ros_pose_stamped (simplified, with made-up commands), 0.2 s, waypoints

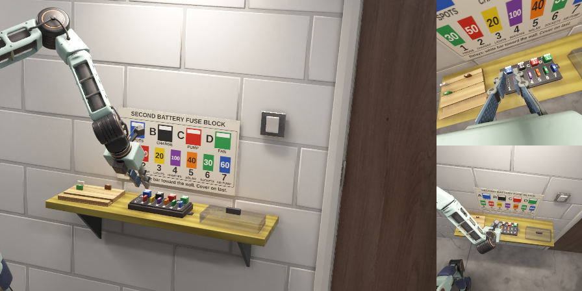R 290 -501 828, 68 -19 -71, -27 -96 0, 21. Base. Camera -1355 -839 1355, 97 6 -23, 8 -100 6
pose: {position: {x: 0.2897, y: -0.5013, z: 0.8278}, orientation: {x: 0.916, y: -0.128, z: 0.377, w: 0.054}}
gripper: {position: 0.0210}
base: {forward: 0.0000, left: 0.0000, turn_left: 0.000}

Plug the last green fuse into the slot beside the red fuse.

pose: {position: {x: 0.2988, y: -0.4795, z: 0.8292}, orientation: {x: 0.905, y: -0.191, z: 0.372, w: 0.080}}
base: {forward: 0.0000, left: 0.0001, turn_left: 0.000}
